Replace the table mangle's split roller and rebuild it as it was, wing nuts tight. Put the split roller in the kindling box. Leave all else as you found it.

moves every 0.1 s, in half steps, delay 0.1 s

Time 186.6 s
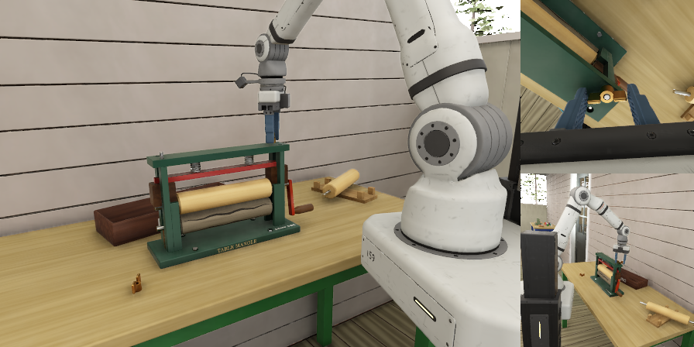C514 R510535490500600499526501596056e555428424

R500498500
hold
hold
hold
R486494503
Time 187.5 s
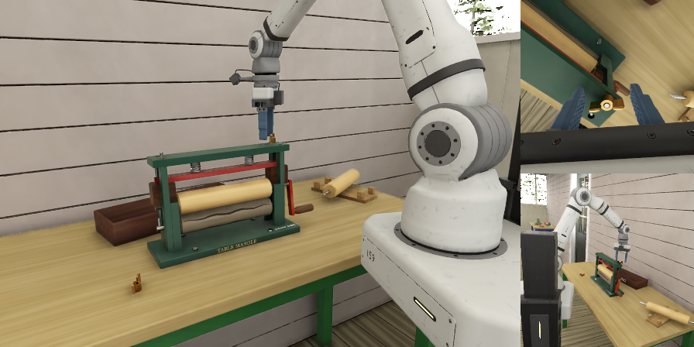C514 R505532493500600500526500596056e553428425

R515496535
R525498510500506500500
R530500482500514500500
R537500474501518498500
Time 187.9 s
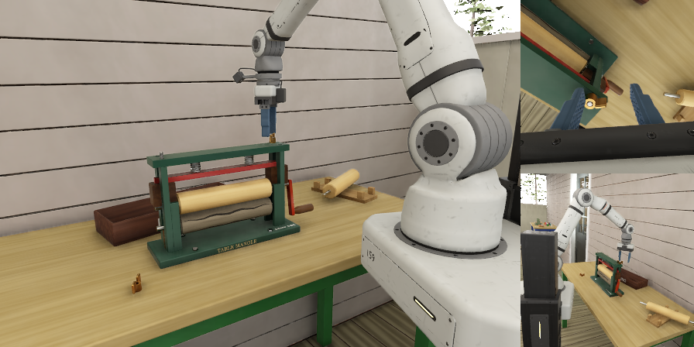C514 R509531496499600500531500595055e554429427

R546500483500516500500
R546498500500516500500
R538498516500518500500
R518500530498518499500
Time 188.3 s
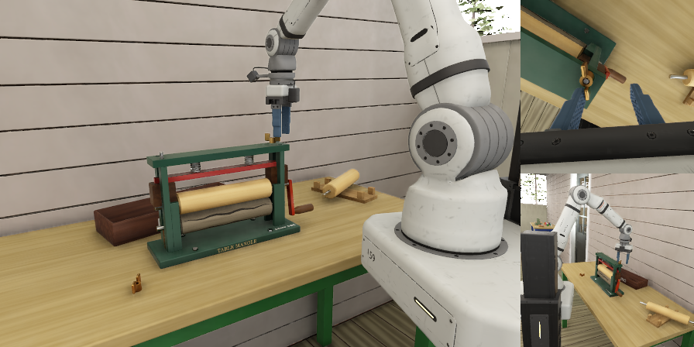C514 R517531495499600500542500591057e558427424

R502500536498516499500
R482500534501516498500
R467500523501518498500
R462498506502518501500
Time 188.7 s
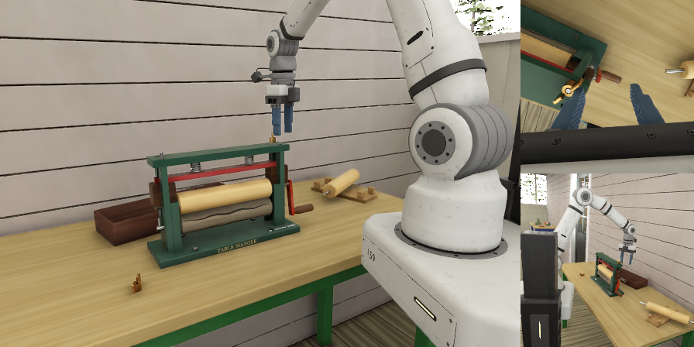C514 R515531501501600500554500584056e556429429

R466500489502518501500
R480498472500518500500
R493500461500518500500
R512500457499518502500
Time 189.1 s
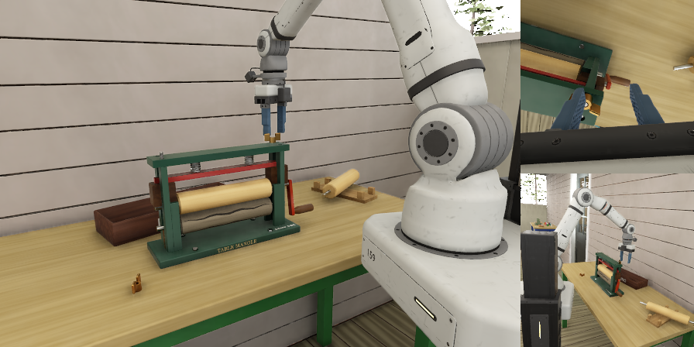C514 R511531497501600500565499576056e555428427

R530500460499516502500
R541500472497516501500
R543498491500518500500
R534500514500518500500
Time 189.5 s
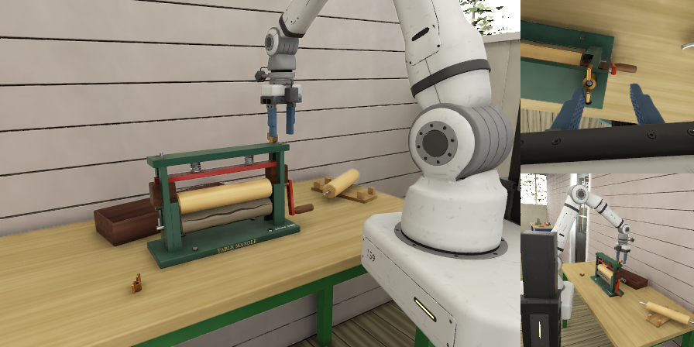C514 R518531492499600500574500567057e559426422

R524500526498516499500
R507498536500516500500
R488498538501516498500
R474498528501518498500
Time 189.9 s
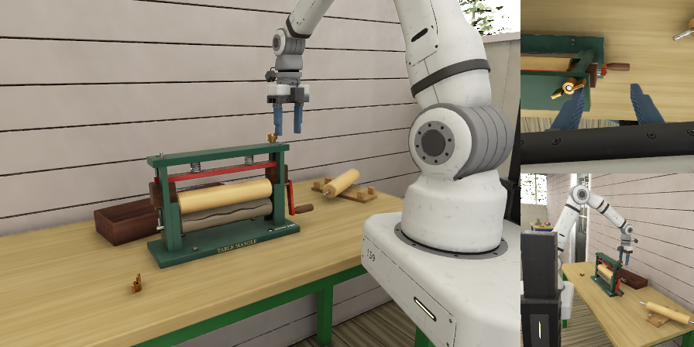C514 R520531498500600500582500558056e559427426

R465500512500518500500
R465500491502518501500
R475500473502518501500
R487500459500518500500
